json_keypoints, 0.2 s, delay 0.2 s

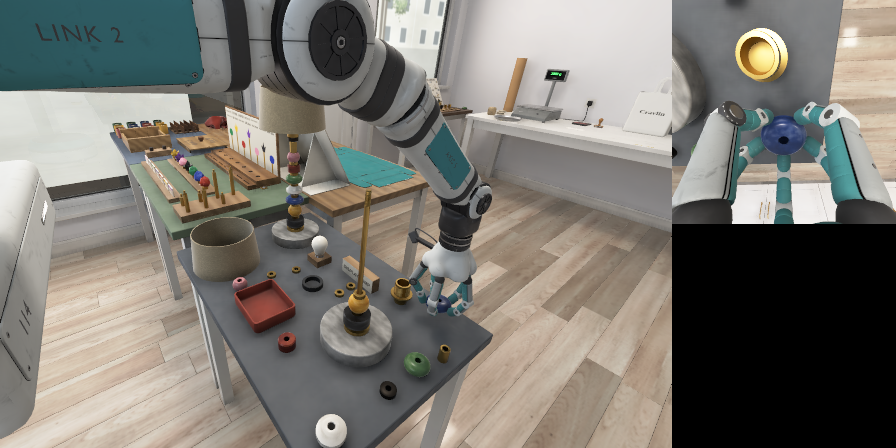R 751 -1 54, 0 0 -100, 59 -81 0, 48, tips 0 -34 146, 32 -10 147, 19 25 146, -18 25 146, -31 -10 146. Base. Camera 241 -292 528, 53 71 -48, 81 -58 4
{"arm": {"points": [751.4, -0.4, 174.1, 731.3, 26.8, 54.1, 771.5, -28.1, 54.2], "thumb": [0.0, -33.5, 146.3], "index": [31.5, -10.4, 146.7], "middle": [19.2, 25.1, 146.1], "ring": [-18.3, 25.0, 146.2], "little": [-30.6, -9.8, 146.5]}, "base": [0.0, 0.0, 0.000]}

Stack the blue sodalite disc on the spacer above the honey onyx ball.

{"arm": {"points": [751.1, 0.0, 212.1, 735.4, 21.3, 92.1, 766.8, -21.6, 92.1], "thumb": [0.0, -25.3, 143.4], "index": [18.5, -7.7, 142.3], "middle": [12.7, 15.6, 142.1], "ring": [-11.6, 15.7, 141.4], "little": [-17.8, -5.9, 141.5]}}
